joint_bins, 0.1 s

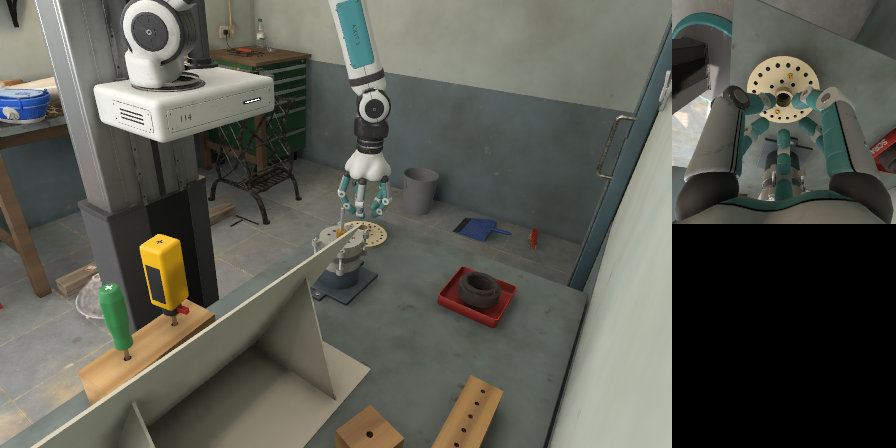R joints -34 41 120 0 19 71, 417 241 930, 0 0 -100, 79 -61 0, 41, tips 0 -29 147, 27 -9 146, 17 23 146, -17 23 146, -27 -8 146. Torso joints 844. Base. Camera 852 -571 1408, -46 73 -50, 83 55 4

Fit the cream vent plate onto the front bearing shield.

128 131 127 128 126 126 66 128 128 128 128 128 128 128 128 128 128 128 128 128 128 128 128 128 128 128
